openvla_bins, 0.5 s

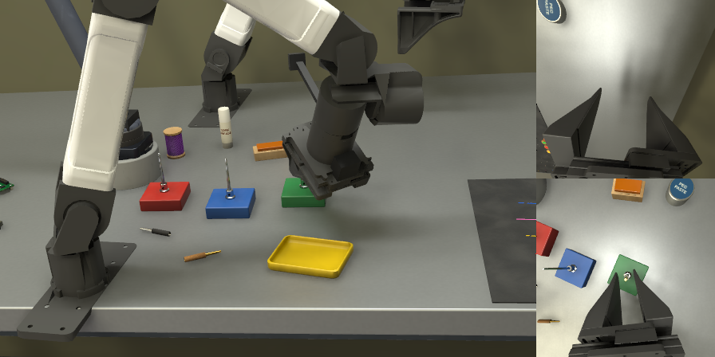R 47 -18 1113, -12 60 79, 89 -29 35, 25. L 229 -231 1363, 4 92 39, 26 -39 89, 75. Camera 1362, -9 -90 -42

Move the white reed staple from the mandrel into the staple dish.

130 129 129 129 129 129 0 128 128 128 128 128 128 255
